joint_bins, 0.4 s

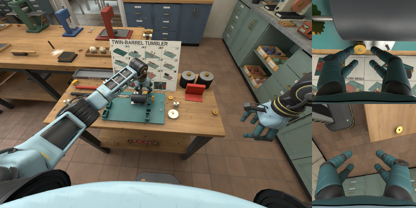R joints 94 95 -90 134 -88 93 -129, 333 -343 175, 0 0 -100, 98 -21 0, 52, tips 19 -34 131, 19 34 131, -19 34 131, -19 -34 131. L joints 55 14 -52 65 -141 84 127, 623 118 41, 27 0 -96, -1 100 0, 33, tips 19 22 131, 19 -27 132, -19 -22 131, -19 21 131. Torso joints 772. Base. Camera 128 3 582, 58 5 -81, 8 -100 0

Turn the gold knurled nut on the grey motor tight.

128 127 127 126 128 128 127 120 128 128 128 128 128 128 128 128 128 128 128 128 149 96 125 68 127 112 115 60 128 128 128 128 128 128 128 128 128 128 128 128 128 128 128 128
